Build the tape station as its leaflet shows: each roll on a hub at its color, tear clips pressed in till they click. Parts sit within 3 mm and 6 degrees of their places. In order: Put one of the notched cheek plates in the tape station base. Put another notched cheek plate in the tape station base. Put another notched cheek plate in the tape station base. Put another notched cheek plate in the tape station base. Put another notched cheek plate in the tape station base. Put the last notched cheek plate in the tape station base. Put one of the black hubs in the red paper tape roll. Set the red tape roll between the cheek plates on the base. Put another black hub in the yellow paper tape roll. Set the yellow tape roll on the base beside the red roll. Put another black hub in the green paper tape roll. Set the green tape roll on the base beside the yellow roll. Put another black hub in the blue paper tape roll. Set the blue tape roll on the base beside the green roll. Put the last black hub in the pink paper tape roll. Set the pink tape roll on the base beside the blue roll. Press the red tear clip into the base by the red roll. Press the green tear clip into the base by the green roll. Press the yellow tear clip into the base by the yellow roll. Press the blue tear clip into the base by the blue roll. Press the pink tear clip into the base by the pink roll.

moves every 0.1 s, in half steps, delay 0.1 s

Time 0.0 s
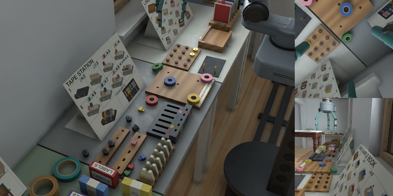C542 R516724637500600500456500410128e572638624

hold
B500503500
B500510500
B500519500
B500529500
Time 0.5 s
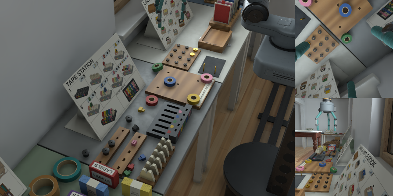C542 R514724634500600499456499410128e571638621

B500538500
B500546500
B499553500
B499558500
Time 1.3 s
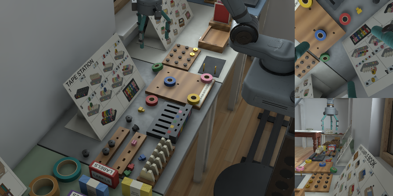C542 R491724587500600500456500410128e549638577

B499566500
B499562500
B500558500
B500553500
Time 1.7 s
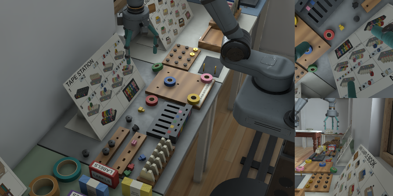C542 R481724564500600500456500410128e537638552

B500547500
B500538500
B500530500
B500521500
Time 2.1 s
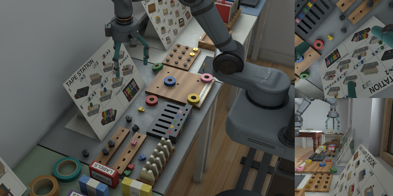C542 R473724548500600500456500410128e529638536

B500511500
hold
hold
B500500500
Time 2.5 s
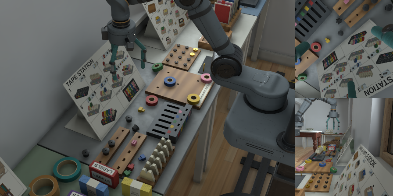C542 R472724547500600500456500410128e528638533

R499506498
R498518497e499516498
R499530498e502532499
R501540502e501540502
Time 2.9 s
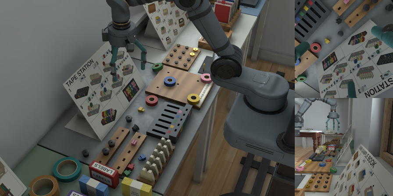C542 R472729546500600500456500410128e528641533

R501548502e498540501
R500548500e497540499
R499540498e500540500
R500538500e500540500
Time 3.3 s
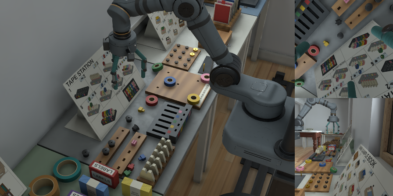C542 R472738546500600500456500410128e528650533

R501538502e500540500
R500540500e500540500
R499542498e500540500
R500538500e500540500
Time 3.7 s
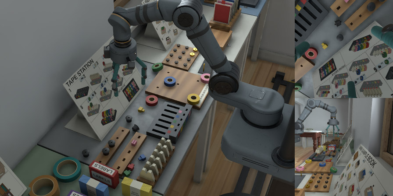C542 R472747546500600500456500410128e528659533

R500538500e500540500
R500538500e500540500
R500540500e500540500
R500540500e500540500
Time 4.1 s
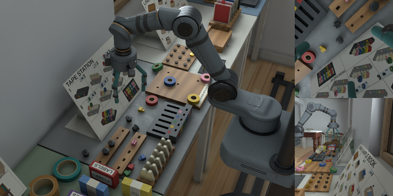C542 R472756546500600500456500410128e528668533

R500538500e500540500
R500534500e502540499
R500526500e502538499
R500514500e502522499
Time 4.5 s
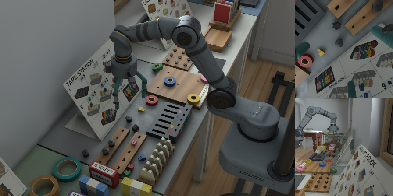C542 R472763546500600500456500410128e528677533

Re500506500
hold
hold
hold
hold
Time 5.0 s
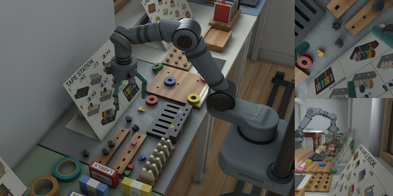C542 R472763546500600500456500410128e528678533

R515500487499500498460
R532500473498500494460
R551504457496500491460
R567510446495500489460
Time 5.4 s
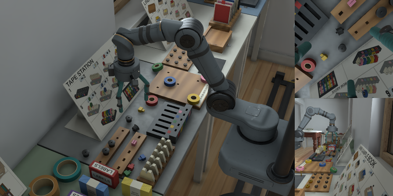C542 R478764541503600498456500410115e532675531

R575512440494500487460
R576512437493500486460
R576514437493500486460
R576514437494500485460
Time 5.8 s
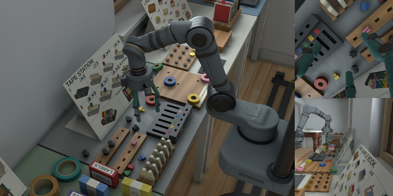C542 R495767527512599494456500410080e540671526

R578516436494500485460
R573522440493500486460
R557544453494500487466
R539564468
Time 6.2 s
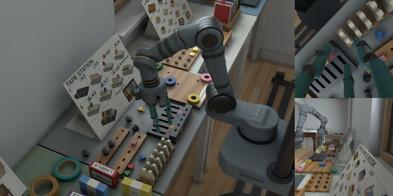C542 R510773515522597490456500410044e544670522

R520562484497500495500
R507546495
R501524502
hold
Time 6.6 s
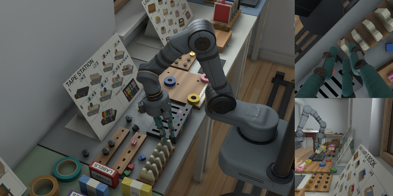C542 R513783513524596488456500410028e538672521

hold
hold
hold
R495506503
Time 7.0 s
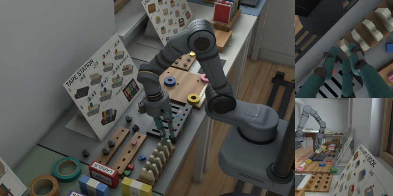C542 R513783513524596488456500410028e538672521

R493512505499502503500
R495522503
R498528501
R499528498
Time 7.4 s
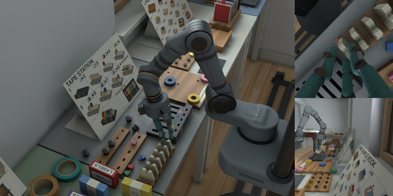C542 R512788514523597488455499411028e535673522

R499524498
R500514500
R500506500
hold
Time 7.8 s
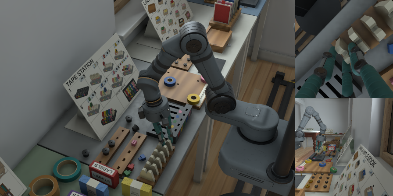C542 R512791513523597488455499411028e532674522

hold
R500500500500498500494
hold
R500500500500500500500
hold
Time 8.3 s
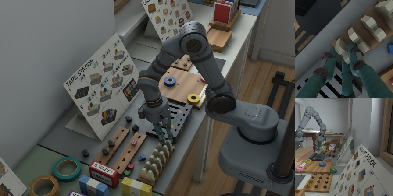C542 R512791513523597488456499410022e532674522

R500500500500500500490
hold
hold
hold
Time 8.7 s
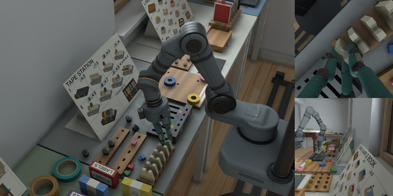C542 R512791513523597488456499410020e532674522

hold
hold
hold
hold
R500478500
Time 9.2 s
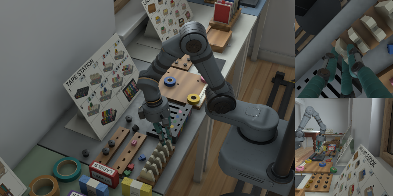C542 R512791513523597488456499410020e532674522

R501456504
R506446523
R509446545
R514464573
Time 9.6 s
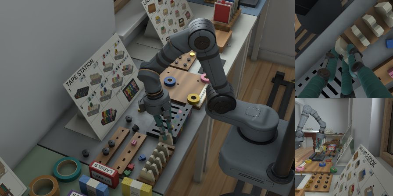C542 R513780518522597488456499410020e542671524

R517488595501498497500
R518500602
R518502602502498499500
R519500601502498499500
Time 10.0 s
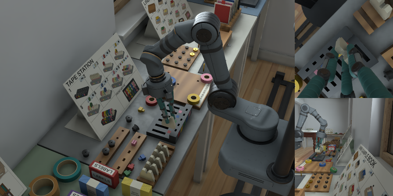C542 R516779540523597488457499410020e544671535

R521500600502498499500
R519500601
R519502601503498501500
R517514595
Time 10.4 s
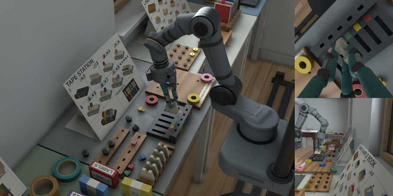C542 R521779562524596488458499409020e545674547

R515526582500498500500
R509536552
R503540522503498501500
R501526504
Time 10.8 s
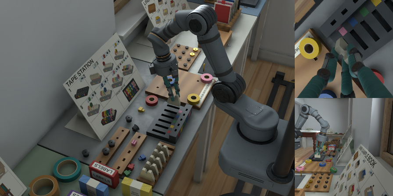C542 R523787575524596489459500409020e542678556

hold
hold
hold
R497500499501500502500
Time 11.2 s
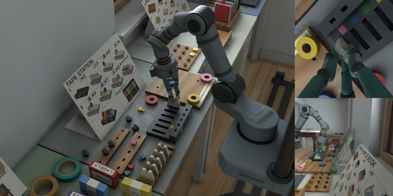C542 R523787575524597489459500409020e542678556

R497502499
R497504499499498503500
R499508498
R500514500500500500500
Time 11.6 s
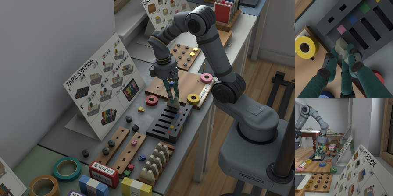C542 R523788574522597490460500408020e542678556

R500516500
R500516500
R500514500
hold
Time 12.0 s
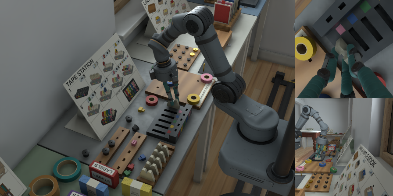C542 R523792575523597490460500408020e540679557

hold
hold
R500500500500500500510
R500500500500500500508
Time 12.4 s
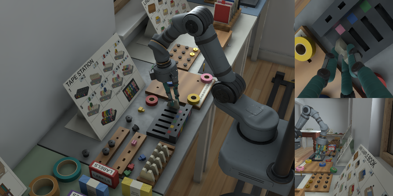C542 R523792575523597490460500408021e540679558

hold
R500496500
R500480500
R500460500
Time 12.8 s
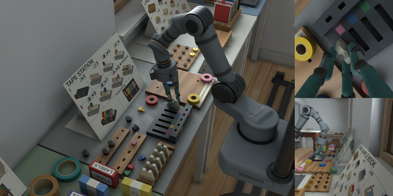C542 R523790575522597490460500408028e541678557

R501434497
R498422487
R489442452
R481470416499502498500
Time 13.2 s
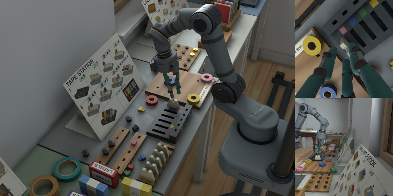C542 R522776570522597490460500408028e548673550

R478490398
R479498396499502498500
R478500398499502498500
R478500398499502498500
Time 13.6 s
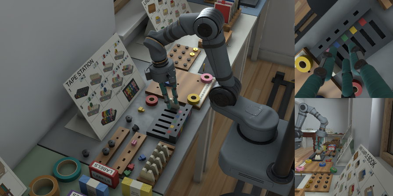C542 R516775545522597490458501409028e547671537

R478500398
R477500397497502499500
R477500397
R478502398497502499500
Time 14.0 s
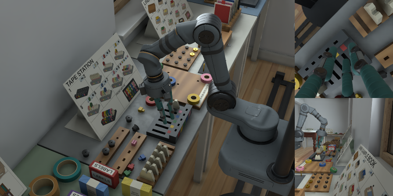C542 R511775522523597489457500410028e544670526

R480512402
R481524413498502501500
R488536445
R494540477
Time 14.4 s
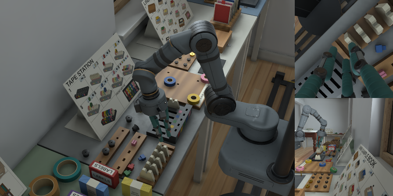C542 R508781506523597489456500410028e537672517

R498526497
hold
R501500502
hold
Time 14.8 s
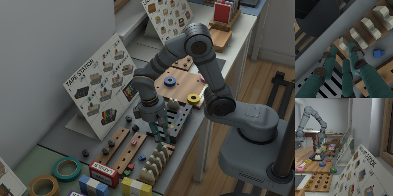C542 R508783506523597488456500410028e535672517

hold
R500506500499502498500
R501514502
R501522502
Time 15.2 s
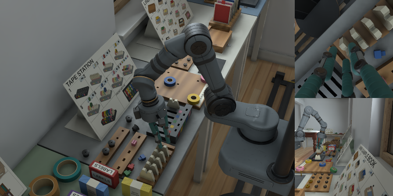C542 R508785506523596488455499411028e534673517

R500528500
R500528500
R500524500
R500514500
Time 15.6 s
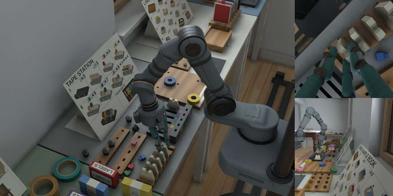C542 R508791506524596488455500411028e530675517

R499506498
hold
R500500500
R500500500500500500494
hold
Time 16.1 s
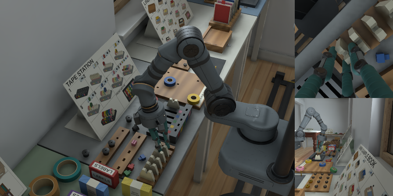C542 R508791506523596488455500411028e529675517

hold
hold
R500500500500500500490
hold
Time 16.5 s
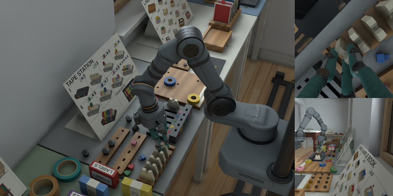C542 R508791506524596488455500411021e529675517

hold
hold
hold
hold
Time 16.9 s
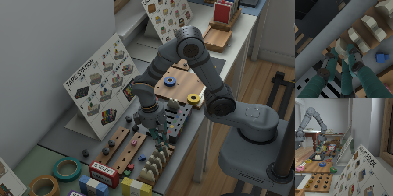C542 R508791506524596488455500411020e529675517

hold
hold
R500478500
R501456504501500502500
R504444524
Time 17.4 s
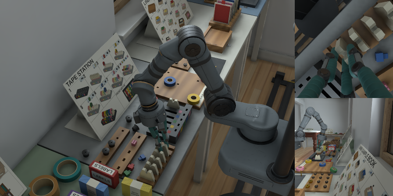C542 R508787506523597488455499411020e533673517

R509444545500498500500
R513466571499498498500
R518490592
R520500603501498497500
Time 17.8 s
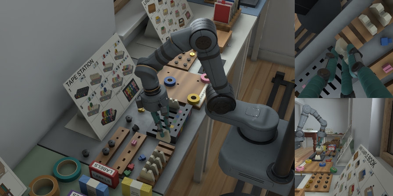C542 R511779521522597488456499410020e541671525

R519500604
R519500601502498499500
R518500600
R519500601502498499500
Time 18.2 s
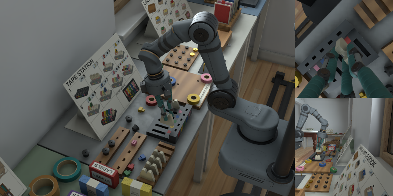C542 R515779543523597488457499410020e542672537

R519502601
R517514595503498501500
R515526582503498501500
R509536552
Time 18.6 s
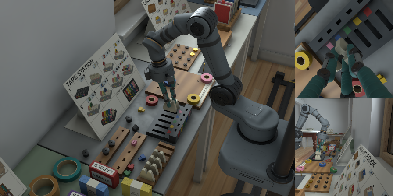C542 R519783566524596489458500409020e542675549

R503540522501498502500
R499526503
hold
hold
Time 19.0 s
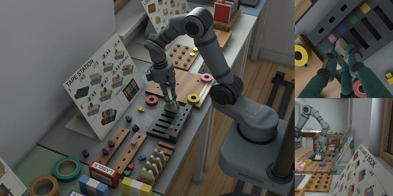C542 R519788567523597489459500409020e540677552

hold
hold
R499502498502500499500
R502506499
R502510499
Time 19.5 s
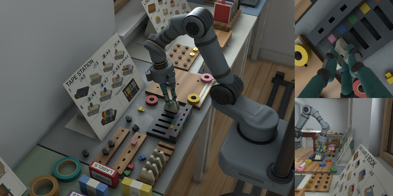C542 R519788567524597490459500409020e539677551

R500512500
R500514500
R500516500
R500514500
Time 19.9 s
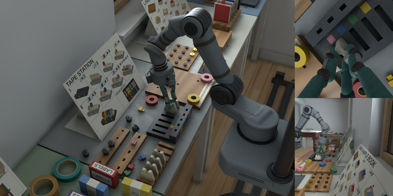C542 R519791567524597490459501409020e538678552

hold
R500502500
hold
hold
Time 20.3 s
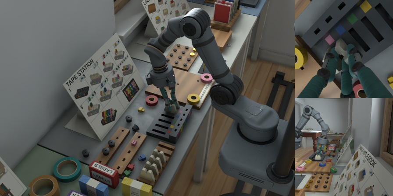C542 R519792567524597490459501409020e537679553

R500500500500500500510
R501498502500500500508
hold
R500496500
R500482500
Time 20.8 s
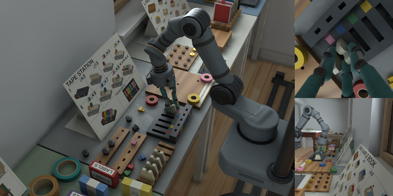C542 R520792567524597490459501409028e538679553

R498460501
R500436500
R498420494500498500500
R492426471499488503500
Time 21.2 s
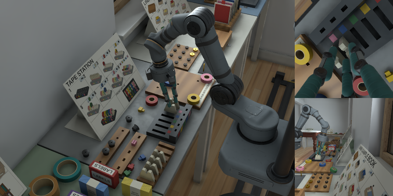C542 R519779567523597490460500408028e544674548

R488442445498478504500
R486468427499472506500
R482490418499466506500
R481500413497464507500
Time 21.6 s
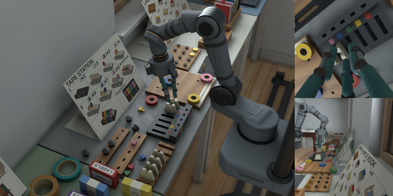C542 R517771554520598494476499403028e550670537

R479502414497466509500
R482500418497466509500e514494468
R482500415498466508500
R482500415498466508500
